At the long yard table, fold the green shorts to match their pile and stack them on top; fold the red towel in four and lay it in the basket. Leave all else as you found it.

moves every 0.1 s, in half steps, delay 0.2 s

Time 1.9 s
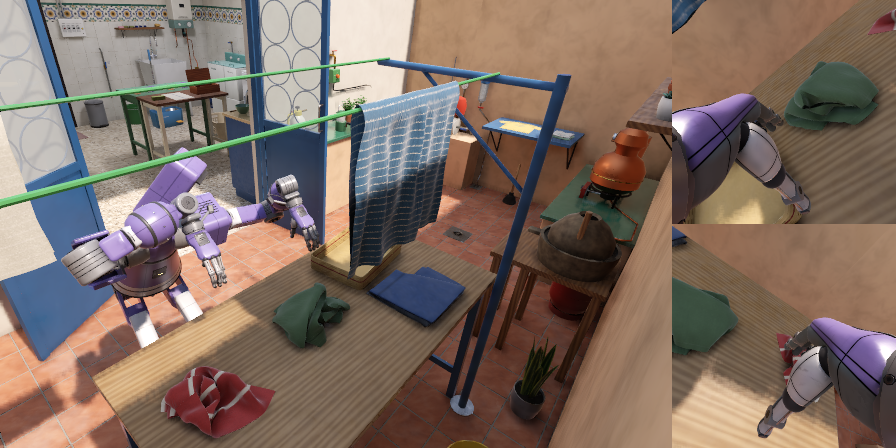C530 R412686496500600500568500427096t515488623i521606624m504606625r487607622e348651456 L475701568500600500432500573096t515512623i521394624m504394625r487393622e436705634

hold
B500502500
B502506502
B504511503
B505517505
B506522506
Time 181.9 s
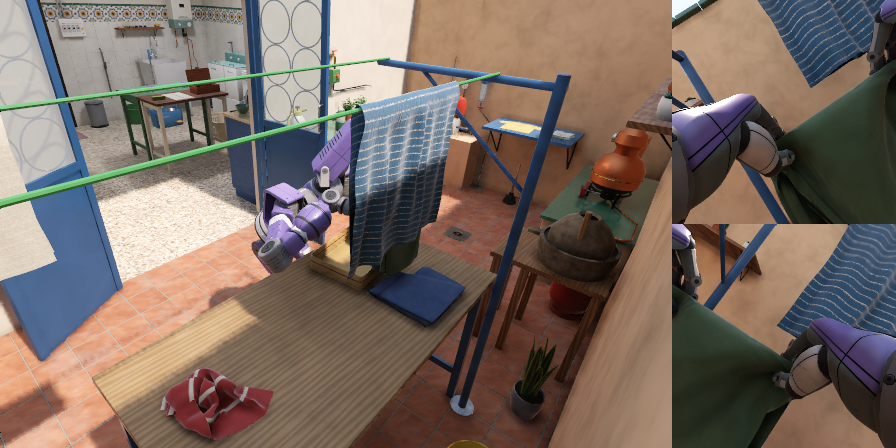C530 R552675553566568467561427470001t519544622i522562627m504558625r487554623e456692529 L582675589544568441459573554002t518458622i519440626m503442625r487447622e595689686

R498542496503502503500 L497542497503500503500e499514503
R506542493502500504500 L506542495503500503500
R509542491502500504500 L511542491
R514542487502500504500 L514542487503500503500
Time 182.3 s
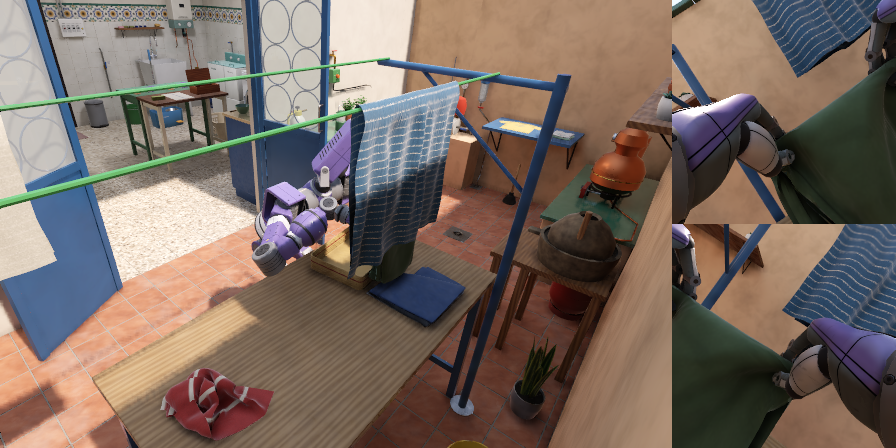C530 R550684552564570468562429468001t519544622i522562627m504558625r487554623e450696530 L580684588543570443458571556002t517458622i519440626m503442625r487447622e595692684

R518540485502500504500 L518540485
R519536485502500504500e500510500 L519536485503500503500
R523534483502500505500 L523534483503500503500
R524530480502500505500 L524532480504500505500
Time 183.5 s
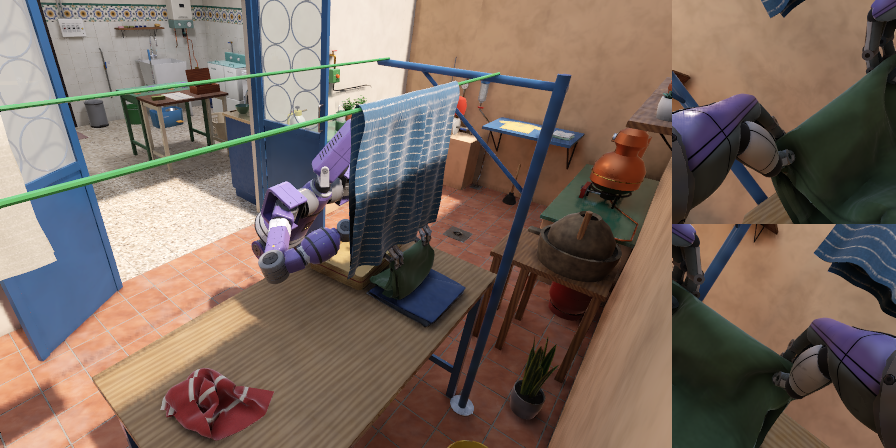C530 R564705540556578472570438465001t519543622i522562627m504558625r487554622e454705531 L594705576538578450453562562003t518459622i519440626m503442625r487447622e594703683

R529524476502500505500 L529524476503500503500r500501499e499500487
R529522476502500505500 L529524476504500505500i497527488
R530522475502500505500 L530522475506500504500
R530524475502500505500 L530524475506500504500r500501500
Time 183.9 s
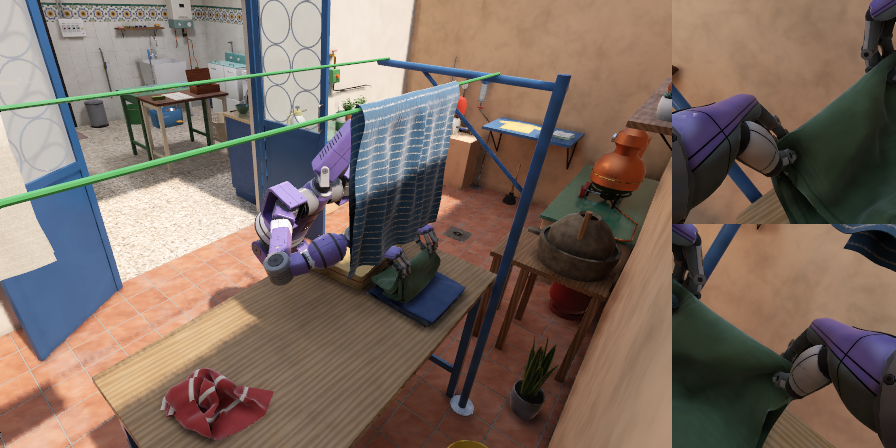C530 R571711534552581474573442464001t519543622i522561627m504558625r487554622e459707531 L601711570535581453451559564003t519459622i522440626m503442625r487448622e594704679

R530524475504500505500e522498501 L530522473503500503500t502466481m502512494
R528522474502500505500 L529522476504500505500i499528487r500501500
R530520475503500507500 L529522476506500504500
R530520475503500507500 L530520475506500504500
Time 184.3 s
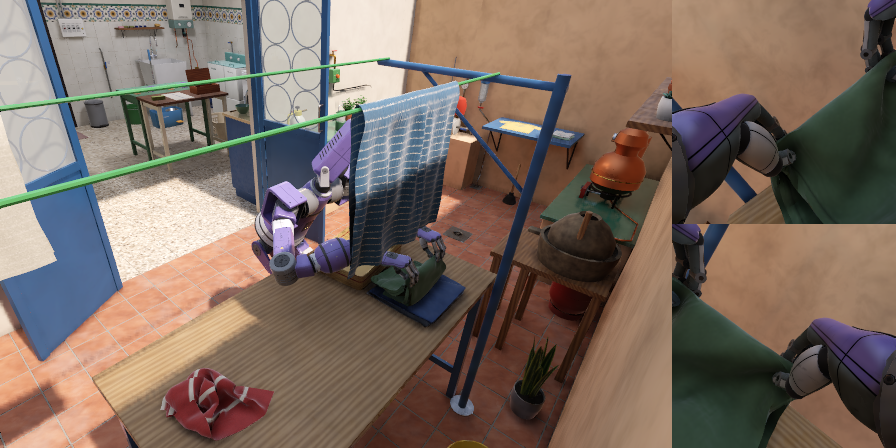C530 R577716529549584476575445462001t519543622i522561627m504558625r487554622e463708532 L607716565533583456450555566003t519459622i520440626m504443625r487448622e594705676

R530522475505500506500i497472487 L530522475507500506500
R530524473503500507500 L530522475507500506500e497490475
R529524476504500509500 L528524474507500506500
R529524478504500509500 L529526476510500507500
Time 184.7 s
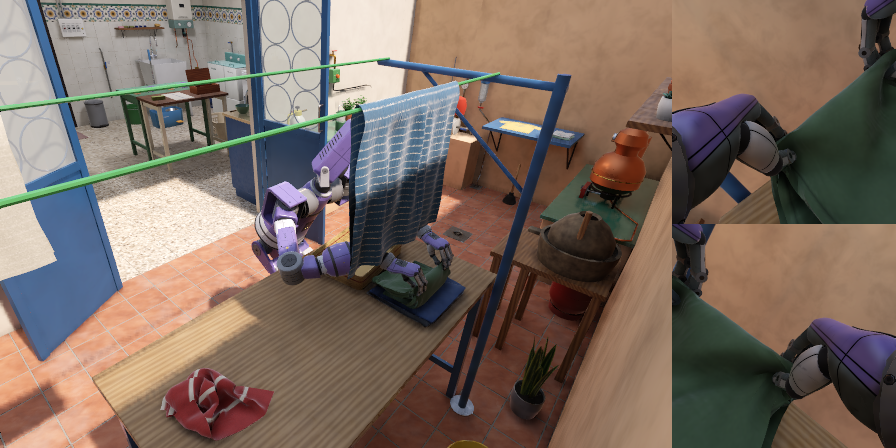C530 R583721524544587478578451461001t519543622i522561627m504558625r487554622e469707532 L613721560530587461447549569003t519459623i521440626m505443625r487449622e593705671

R529528476505502511500 L529528476510500507500
R523526478505502511500 L526526479507500506500
R519522485506500508500 L519522485507500506500
R513516490 L512516488506500504500
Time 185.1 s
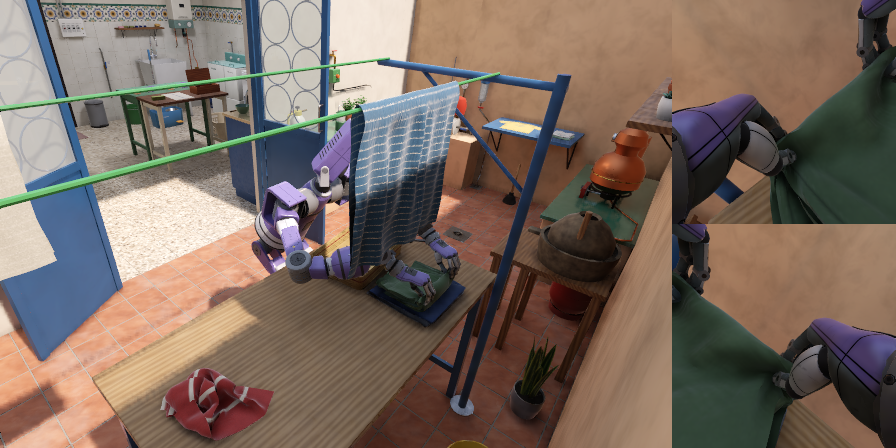C530 R590728518536591481582459459001t519543622i522561627m504558625r487554622e478707535 L620728554525591467445541573003t519459623i521440626m505443625r487449622e592703663

R507510492502500504500 L507510492503500503500
Lt502465480
R502500499
hold
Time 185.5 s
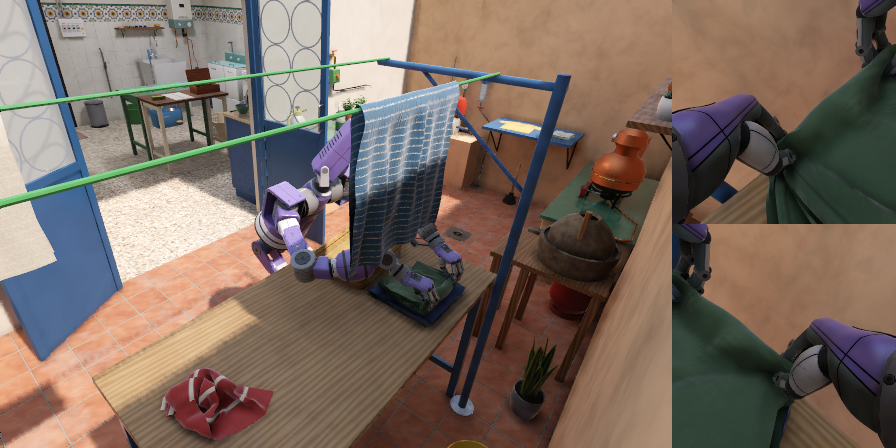C530 R592730517533593483583463458001t519543622i522561627m504558625r487554622e481706535 L622730553523593470444538574003t519459623i521440626m505443625r487449622e591703660

hold
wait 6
R502502499502500504500 L502502499503500503500
R504504498504500509500 L503504497509498505500
R507508497507500515500 L505508496515498509500
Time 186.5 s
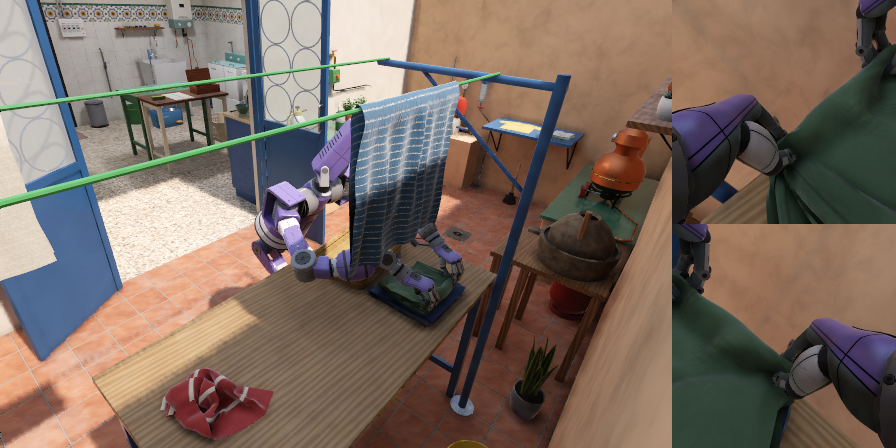C530 R592730517533593484583464458001t519543622i522561627m504558625r487554622e481706535 L622730553522593471444537574003t519459623i521440626m505443625r487449622e591703660

R507510497509502520500 L506510495517500514500
R505508498509500516500 L505508498515500513500
R504506500507500510500 L503504497510500508500
R502504499502500505500
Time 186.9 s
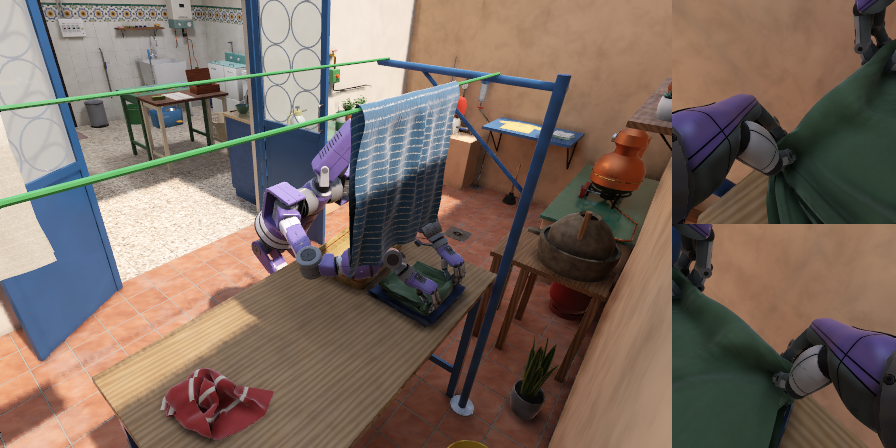C530 R593732516522597489586475456001t519543622i522561626m504558625r487554622e486704537 L623732552515597480441525577003t519459623i521440626m505443625r487448622e590701656

Lr500501500
L501502502
R500500500
L500502500
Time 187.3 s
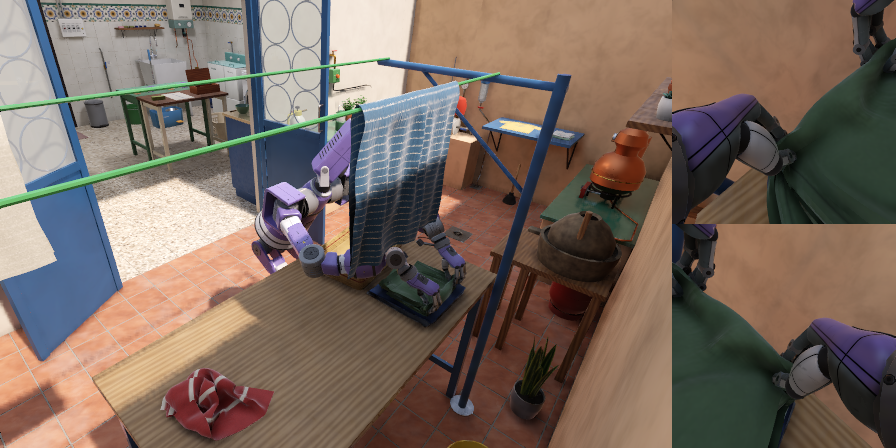C530 R593733516519598490587479456001t519543622i522561626m504558625r487554622e488703538 L623732552513598483441521578003t519459623i521440626m505443625r487449622e589699653

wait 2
R503502497t501530483i497475489m500490495r500499499 L504502498t501469483i499525489m500511495r500499500
R506502495t498512494i498488495m500500498r500507500 L506502495t499486493i500511495m499500498r500491501
Rt496487501i498506498m500511500r500517500 Lt496511501i501493499m499488500r500486500
Rt495477502i498513499m500515500r501520500 Lt496521502i501486499m500485500r501483500
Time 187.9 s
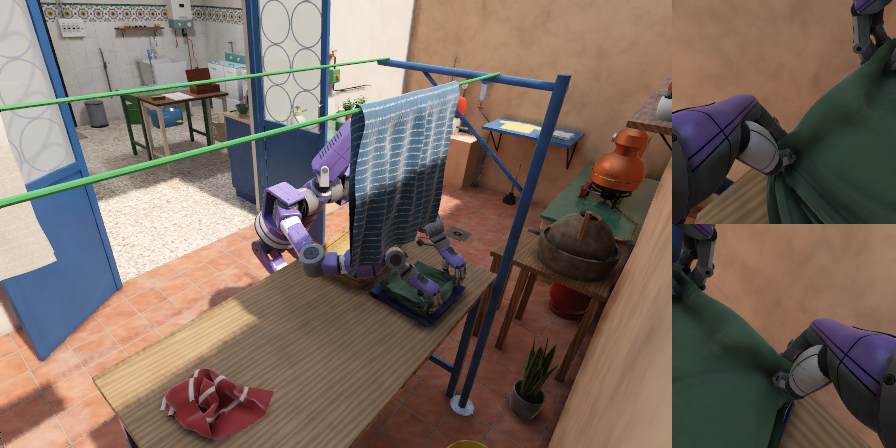C530 R593733516519598490587479456002t520543622i524561626m504558625r487554622e488703538 L623733552513598483441521578003t519459623i520440626m505443625r487448622e589699653

Rt496474502i499515499m500516500r501514499 Lt496524501i500485499m500484500r501489499
Rt497478501i499512500m500508500 Lt497521501i500489500m500491501r500490499
Rt498484500i500503500 Lt498515500i500497500m500497500
Rt499488500 Lt499511500
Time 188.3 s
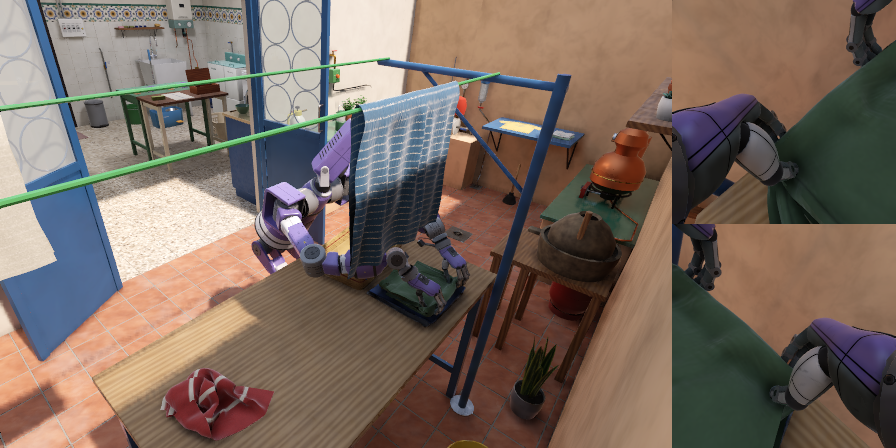C530 R594733516519598490587479456036t515523624i521574625m504574625r488574622e489702538 L624733552513598483441521578036t515477624i521426625m504426625r488431622e589699652

Rt499490500r500501500 L500502500t500509500i500501500r500497500
R503502497501500502500 L504500498t500507500
R507500492t499492500m500501500r500499500 L508498494t500508500i500497500m500497500r500496500
R510490489500500500500t500497501i500501500r500499500 L513488490
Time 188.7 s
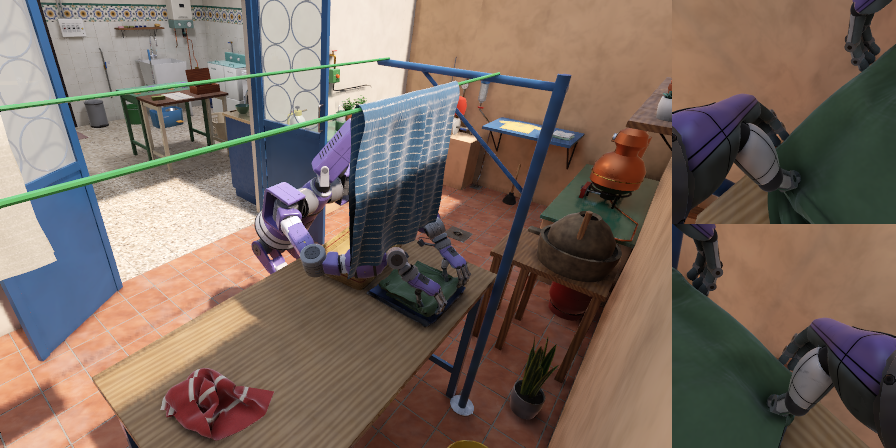C530 R594732515519598491587479456046t515514623i521575625m504575625r488576622e490702538 L624732551513598483441521578046t514486624i521425625m504425625r487425621e589699652

R513474485499500498500t500501501i500502500m500502501r500502500 L516474486499500498500i500497500m500496500r500497500
R510458489495500489500t500504501i500504501m500503501r500504500e498480495 L511458491492500493500i500498500
R504446498489500481500i500504500m500503500r500505500 L501446497483500486500t500496501i500498500m500498500r500498500e512486527
R486446508487500477500 L490446511479500483500t501494501
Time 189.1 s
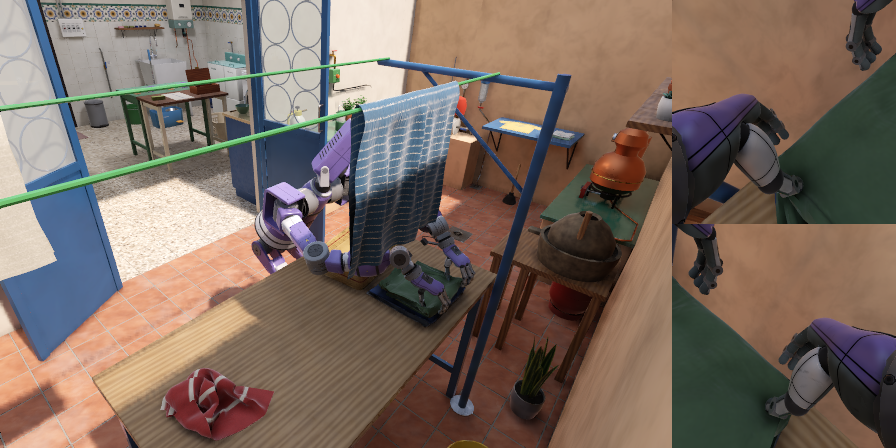C530 R596729513520598490587478456050t515511624i521576625m504577625r488576622e492700539 L626728549514598483441522577056t514492624i521422625m504422625r487421621e588697649

R471454518490500478500 L478456523481500487500
R456470524493500484500 L465472534485500491500t500496500
R450480529495500489500 L457480541490500493500t500498500
R446486531498500495500 L456486544494500496500
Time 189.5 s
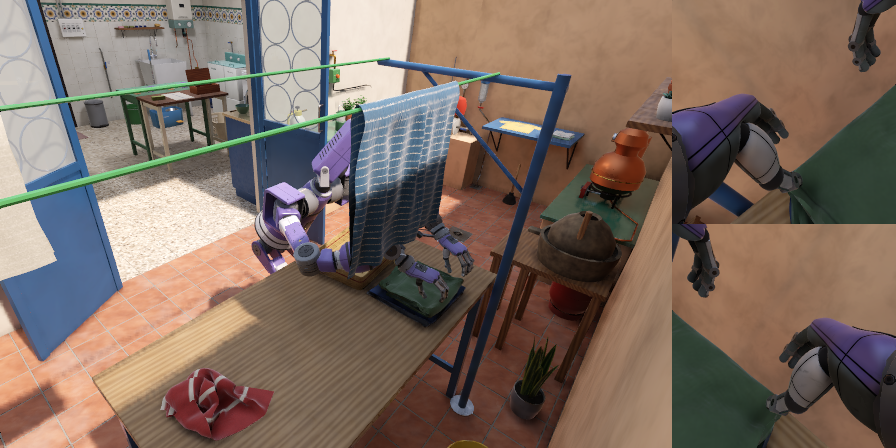C530 R593718515534592483582461458050t515514625i521580625m504579625r488580622e484699535 L624718552524592469444539573052t515487625i521421625m504420625r487420621e591696657

R448488530498500496500 L457488541497500497500
R447486528 L457486541e507494541
R447484528 L457484541e507490539
R447482528 L459482541e505488531
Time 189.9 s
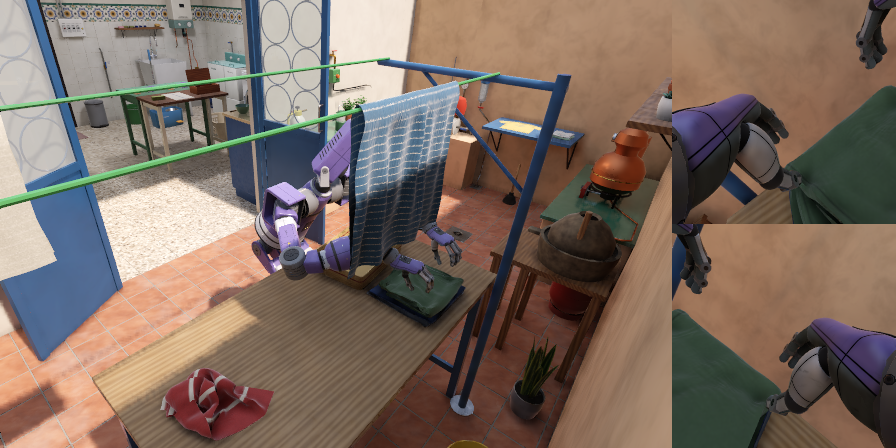C530 R582715522539590480580456459050t515514625i521580625m504579625r488580622e472701532 L614714561527590465445544571050t515486624i521421625m504420625r487420621e593698668

R449484528 L461482540
R448482526 L459482541
R446482527502498504500 L458482543503502501500
R446482527 L460482542503502503500
